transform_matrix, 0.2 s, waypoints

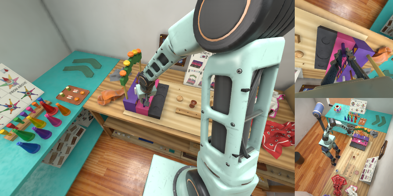R 403 310 162, 22 17 -96, -58 81 1, 15. Base. Camera -8 158 751, 59 19 -79, 30 -95 0
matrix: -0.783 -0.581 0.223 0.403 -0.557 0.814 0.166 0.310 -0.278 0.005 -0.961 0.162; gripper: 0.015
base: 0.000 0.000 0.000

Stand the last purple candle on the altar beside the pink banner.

matrix: -0.782 -0.581 0.224 0.403 -0.557 0.814 0.166 0.310 -0.279 0.005 -0.960 0.156; gripper: 0.000
